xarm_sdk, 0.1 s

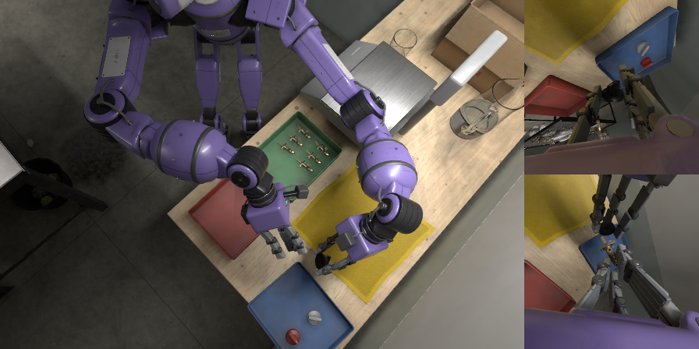R 743 215 231, 58 40 -71, 79 -8 60, 5. L 767 312 169, 34 -46 -82, 91 37 17, 37. Camera 797 140 1029, -28 1 -96, -1 100 1
right.set_servo_cartesian([743.1, 215.2, 231.0, 139.6, -21.3, 101.1])
right.set_gripper_position(35)
left.set_servo_cartesian([766.8, 312.0, 169.0, 168.3, 32.8, 105.7])
left.set_gripper_position(247)

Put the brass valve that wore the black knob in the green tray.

right.set_servo_cartesian([723.2, 213.0, 224.0, 140.6, -22.0, 99.2])
right.set_gripper_position(0)
left.set_servo_cartesian([777.9, 306.0, 164.0, 163.6, 27.5, 97.3])
left.set_gripper_position(184)
